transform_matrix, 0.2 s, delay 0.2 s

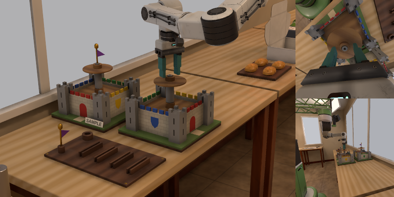R 575 196 226, 0 1 -100, 39 92 1, 52. Base. Camera -371 1609 771, 56 -75 -35, -81 -59 -2
matrix: -0.919 0.394 -0.001 0.575 0.394 0.919 0.008 0.196 0.004 0.007 -1.000 0.226; gripper: 0.052
base: 0.000 0.000 0.000

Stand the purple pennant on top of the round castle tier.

matrix: -0.919 0.395 -0.001 0.576 0.395 0.919 0.007 0.196 0.004 0.006 -1.000 0.249
